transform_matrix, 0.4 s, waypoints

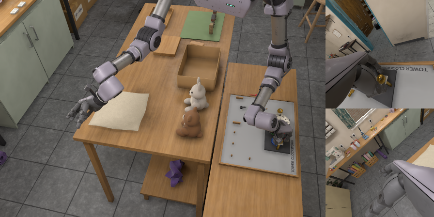R 774 -276 354, 87 -8 -49, -31 -86 -40, 96, tips 15 -12 123, 26 105 124, 5 106 125, -16 106 122, -40 102 103. L 230 437 91, -3 2 -100, 87 -50 -4, 30, tips 15 -24 124, 23 -70 125, 5 -69 125, -11 -40 66, -27 -38 59. Base. Camera 1211 526 1305, -53 -41 -74, -56 83 -6
right matrix: 0.389 -0.310 0.867 0.774 -0.502 -0.861 -0.083 -0.276 0.772 -0.403 -0.491 0.354; gripper: 0.096; thumb: 0.015 -0.012 0.123; index: 0.026 0.105 0.124; middle: 0.005 0.106 0.125; ring: -0.016 0.106 0.122; little: -0.040 0.102 0.103
left matrix: 0.500 0.865 -0.031 0.230 0.866 -0.500 0.019 0.437 0.001 -0.037 -0.999 0.091; gripper: 0.030; thumb: 0.015 -0.024 0.124; index: 0.023 -0.070 0.125; middle: 0.005 -0.069 0.125; ring: -0.011 -0.040 0.066; little: -0.027 -0.038 0.059
base: 0.000 0.000 0.000

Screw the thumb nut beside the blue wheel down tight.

left matrix: 0.502 0.864 -0.033 0.230 0.865 -0.502 0.016 0.437 -0.002 -0.037 -0.999 0.092; gripper: 0.021; thumb: 0.015 -0.028 0.124; index: 0.023 -0.066 0.125; middle: 0.005 -0.063 0.125; ring: -0.011 -0.040 0.065; little: -0.027 -0.038 0.060
